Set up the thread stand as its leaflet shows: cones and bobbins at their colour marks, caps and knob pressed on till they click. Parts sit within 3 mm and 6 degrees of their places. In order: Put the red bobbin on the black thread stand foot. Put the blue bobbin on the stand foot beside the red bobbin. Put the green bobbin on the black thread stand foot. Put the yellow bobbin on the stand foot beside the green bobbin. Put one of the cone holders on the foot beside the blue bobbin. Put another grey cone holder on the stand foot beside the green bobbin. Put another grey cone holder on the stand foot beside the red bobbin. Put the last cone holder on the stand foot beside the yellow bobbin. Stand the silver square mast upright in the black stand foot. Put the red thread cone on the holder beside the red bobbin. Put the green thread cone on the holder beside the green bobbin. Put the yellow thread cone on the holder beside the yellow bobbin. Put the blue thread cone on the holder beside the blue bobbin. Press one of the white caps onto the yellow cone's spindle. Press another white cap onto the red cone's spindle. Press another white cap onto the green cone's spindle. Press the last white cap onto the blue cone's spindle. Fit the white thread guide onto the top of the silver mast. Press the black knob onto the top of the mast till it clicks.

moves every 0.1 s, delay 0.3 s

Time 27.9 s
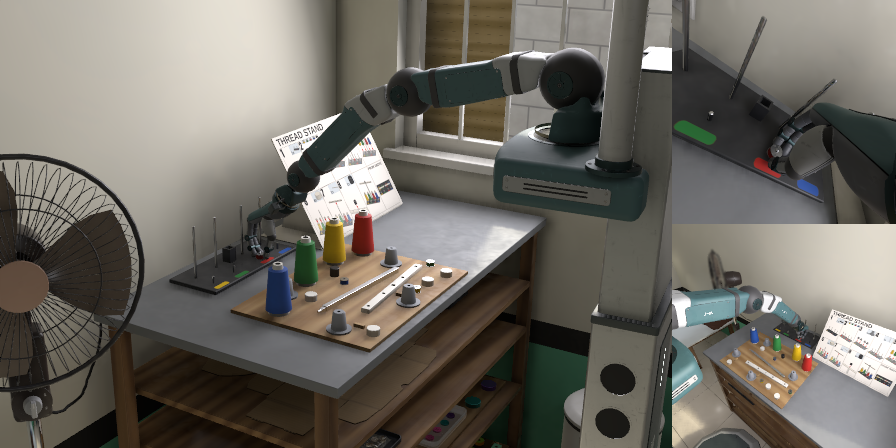C520 R455704768495600494425500566014t515530624i524561626m506557625e538596715

Rt500497500i500502500m500503500
Rt500495500i500505500m500505500
Rt500495500i500505500m500505500
hold
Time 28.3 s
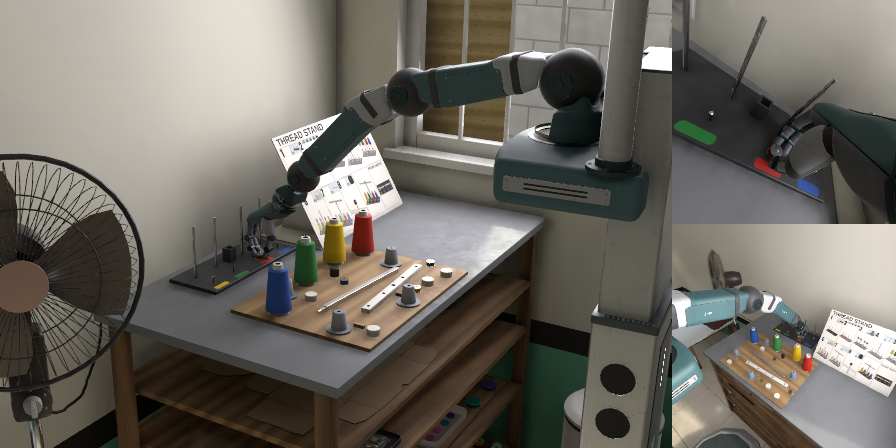C520 R455704768495600494425500566013t515531624i524561626m506557624e538596715

Rt500497500i500503500
hold
Rt500499500
hold
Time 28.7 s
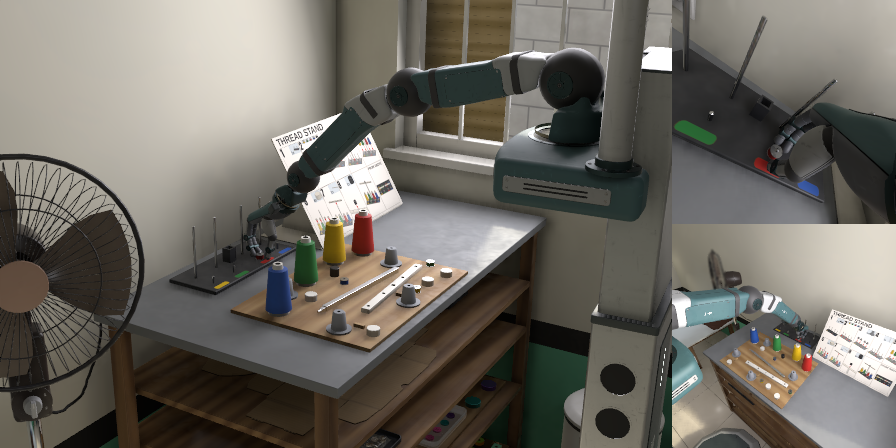C520 R455704767495600494425500566023t514526624i524566626m506562624e538596715

Rm500501501
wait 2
R503491499t500502500i500499500
R508482496
R523479489502498499500i500501500m500504500
R539484482503496498500i500501500
R548491478504496498500i500500499m500503500
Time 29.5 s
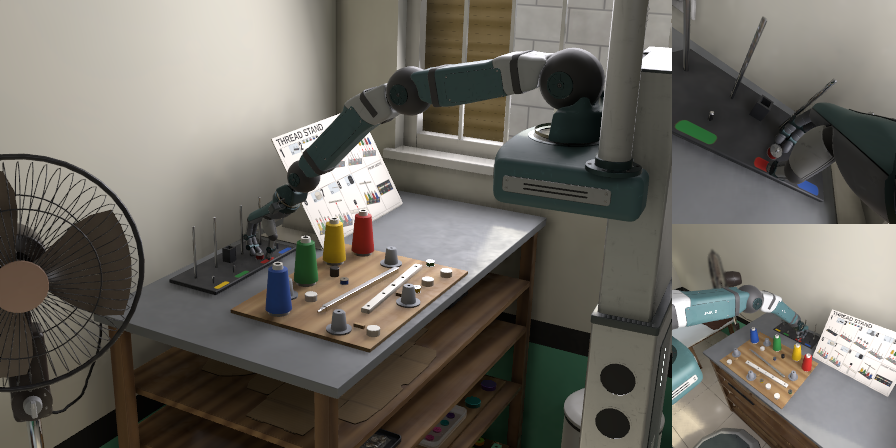C520 R456701767495600494425500566024t514525624i524567625m506563625e537589715

R550497477504496497500t501500500i500499500
R550500475504495497500
R550500473504495497500
R548500470504495497500
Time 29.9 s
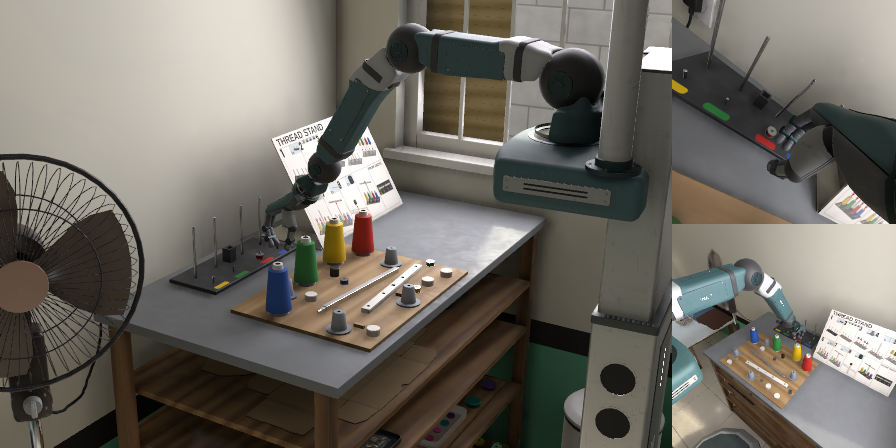C520 R470696761496600499422498563025t515526624i524568625m506566625e538572716

R545501467504494497500
R537502461504492497500
R528503457503491497500
R517506465502492498500
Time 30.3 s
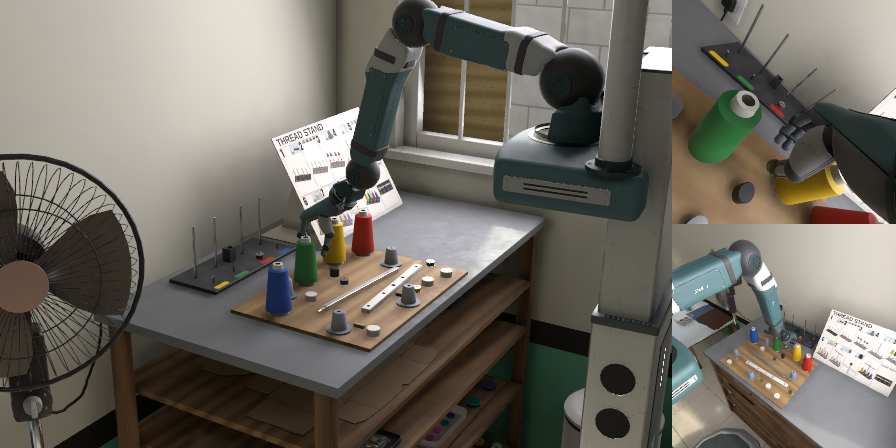C520 R494695748500600506417497556025t515526624i524567625m506567625e540559716

R510510477501495499500
R504508488
R501503496500499500500
hold
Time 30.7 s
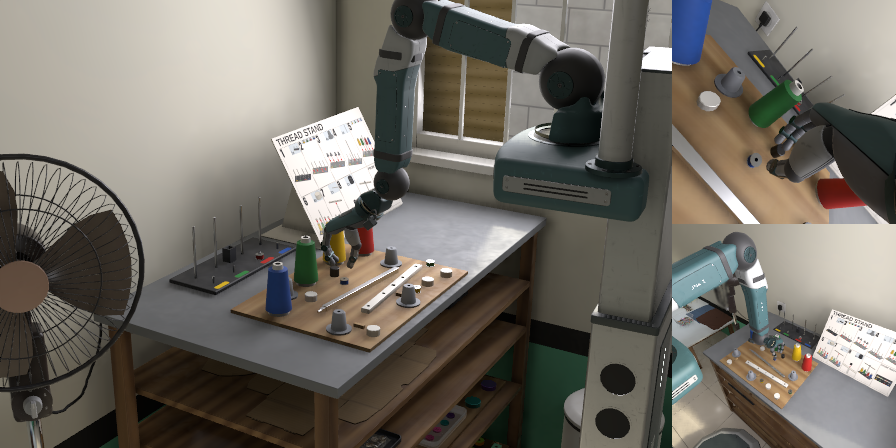C520 R504696734501599510411496546025t515526624i524567625m506567625e539557713

hold
hold
R500506500
R500513500
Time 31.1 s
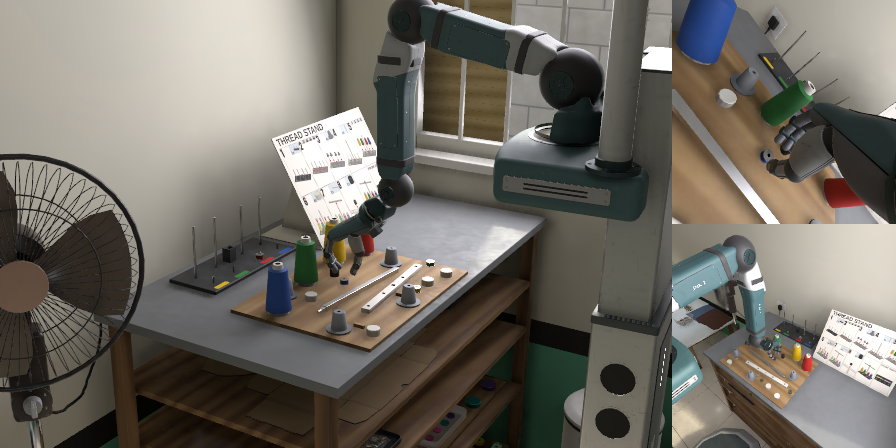C520 R505698731501599511410496544025t515526624i524567625m506567625e538559712

R500515500
R500513500
R500508499
hold
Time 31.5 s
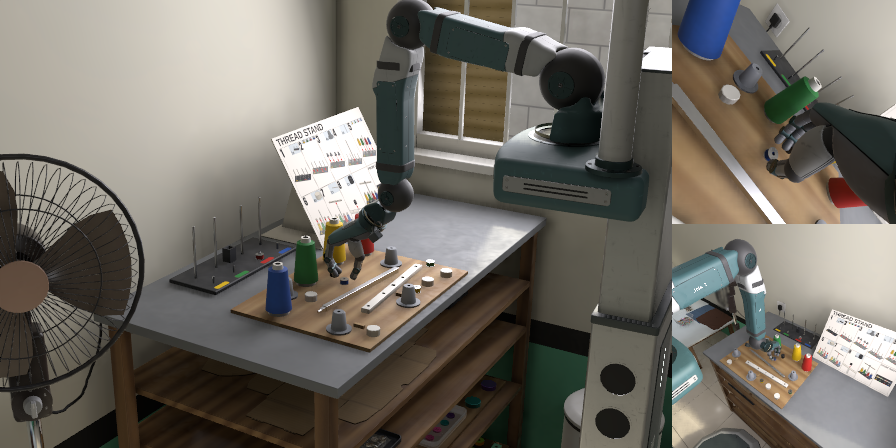C520 R505702731501599511410496544025t515526624i524567625m506567625e537562712

hold
Rt500504500i500495500m500495500
hold
Ri500494500m500495500
Rt501504500
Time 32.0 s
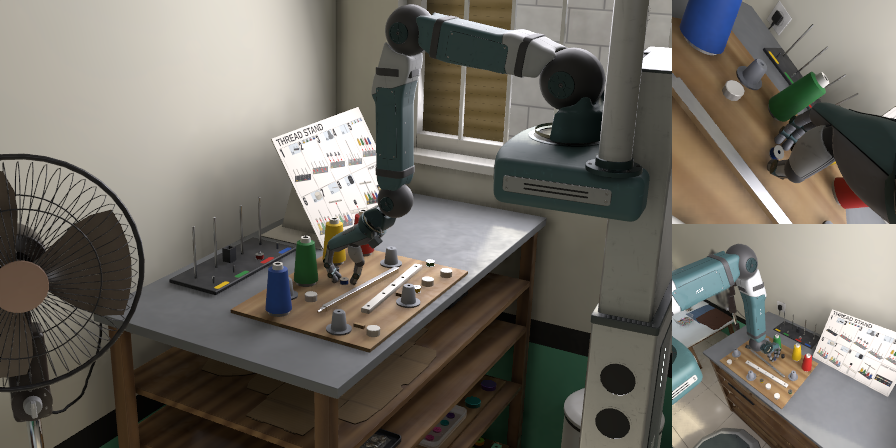C520 R505704731501599511410497544025t515526624i524567625m506567625e536565713

Rt501505500
hold
Rt501508498i499497499m500497499
R499503501t502515496i499493498m499493498
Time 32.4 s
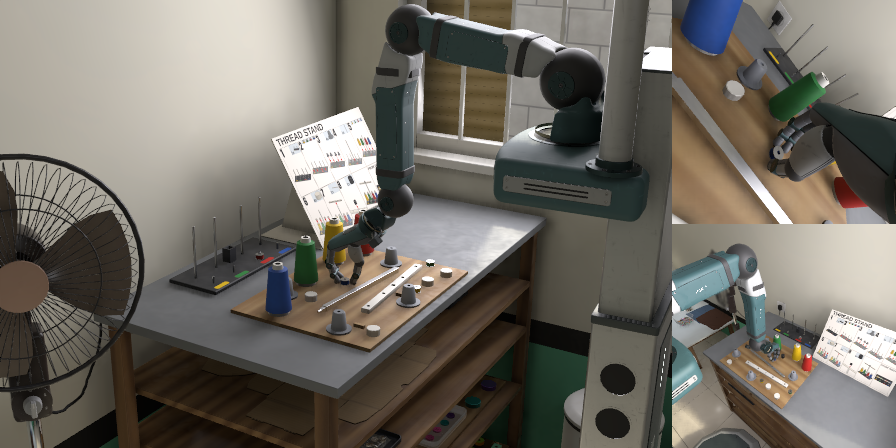C520 R505704730502599511410497544018t514527624i524561626m506561625e536565713

Rt502518494i499490497m499492497
Rt502514496i499492498m500494498
hold
Rt502512497i499495498m500496498
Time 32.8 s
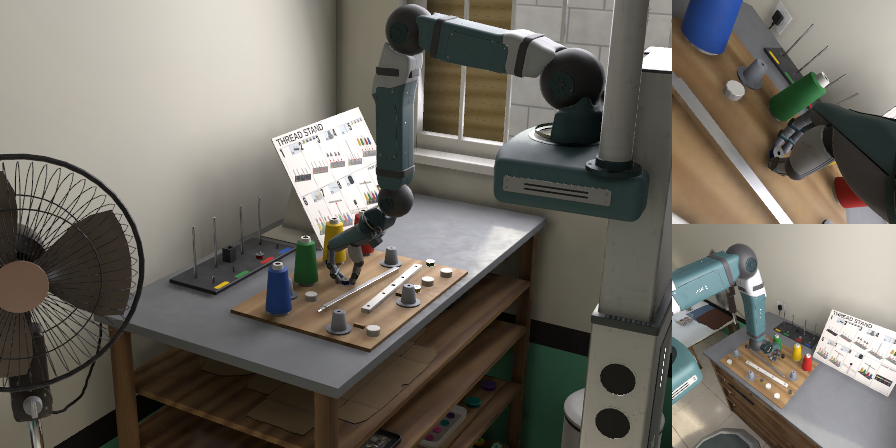C520 R505704730502599511410497544014t515530624i524559625m506559625e536565713

Rt502510497
R500497501t501508498i499497499m500498499
R499487501t501507498
R496474505t501506499
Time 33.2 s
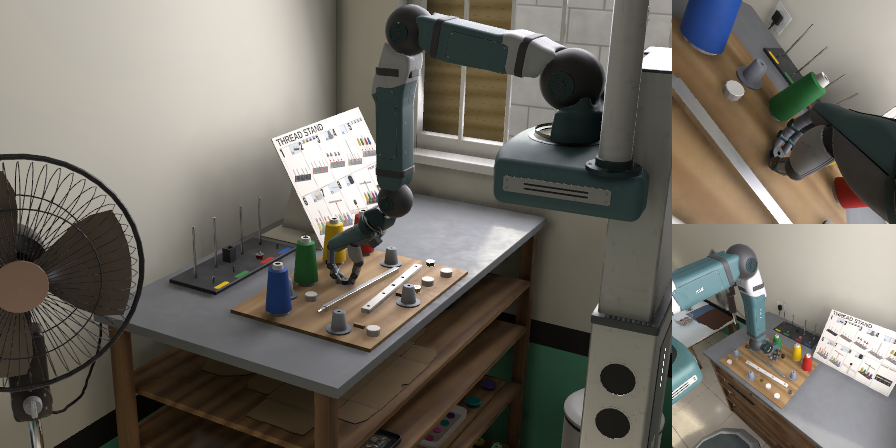C520 R505704731501599511410497544012t514531624i524558625m506558625e536565713

R491462512500501500500t501504499i499497499m500498499
R483462522500502500500
R474472532500503500500
R469486539500503499500t501505499
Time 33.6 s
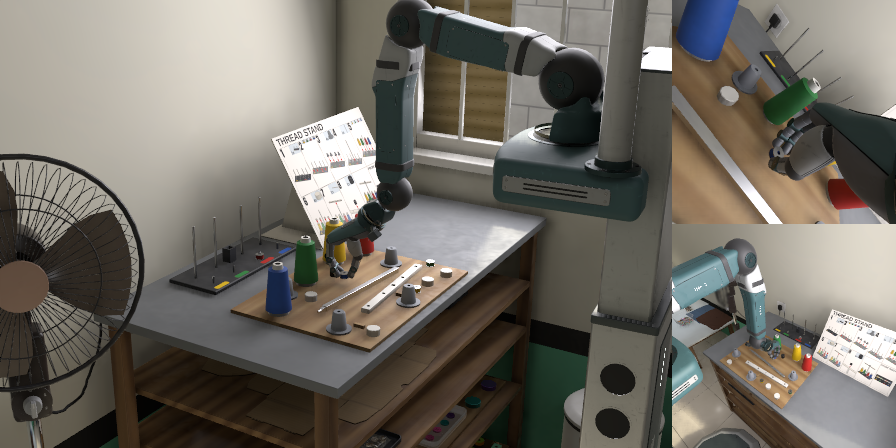C520 R504699731501599511410496544013t515530624i524559625m507559625e537559712

R467496542500503499500t501506499
R467503543500503500500t501507499i499496499
R467507542500503500500t501508498m500497499
R467510542500503500500t501508498
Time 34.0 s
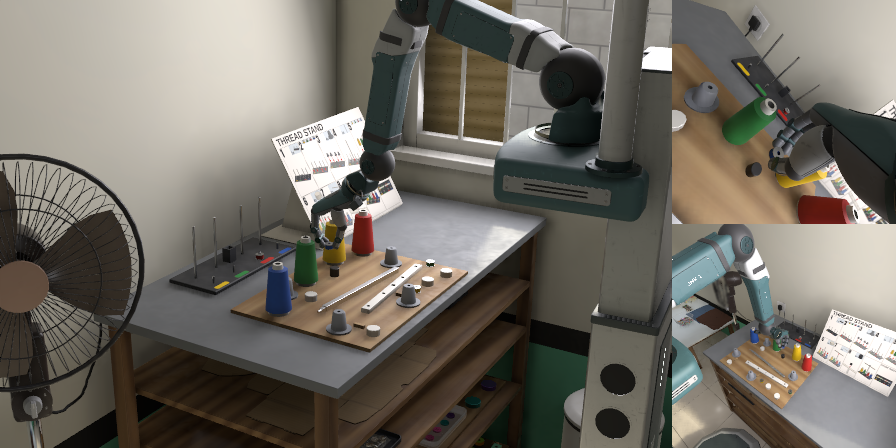C520 R494687744502599511412497547014t515530624i524558625m507559625e541551713

R467511542t501507498
R467511542501502501500t501505499m500498500
R468513541501502501500i500497499
R474513534t501504499
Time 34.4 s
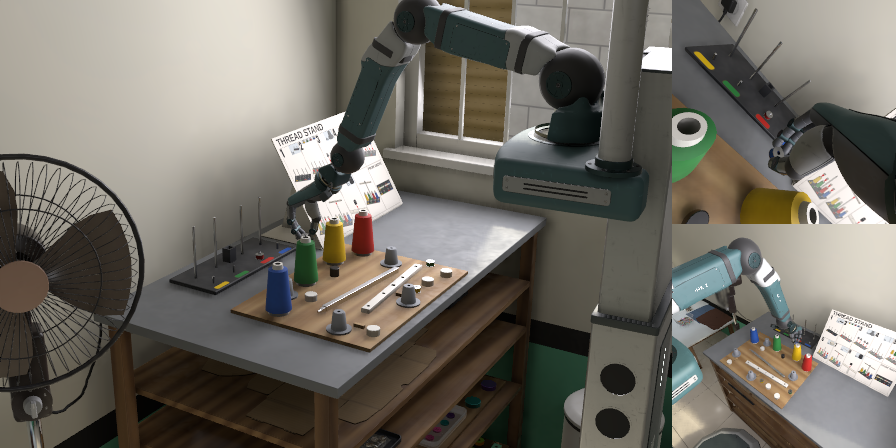C520 R480690762503599510414498551013t515531624i524559626m507559625e541562718

R482513524501501501500t501503499m500499499
R490510513i499498499
R496505505t500502499
Rt501504499
